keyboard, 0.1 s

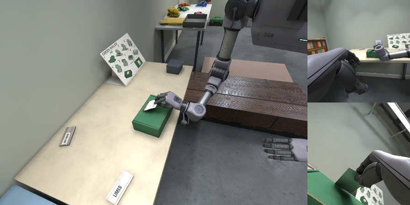R -27 571 603, -82 42 38, -42 -90 10, 0, tips 15 42 123, 21 50 126, 5 51 125, -11 45 119, -28 48 110. L 440 571 327, -40 75 53, 91 38 15, 64, tips 15 -7 125, 24 -86 126, 5 -86 126, -14 -87 122, -36 -87 109. Base. Camera 714, -5 68 73, 100 7 0

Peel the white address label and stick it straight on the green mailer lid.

R> d3 f7 s2
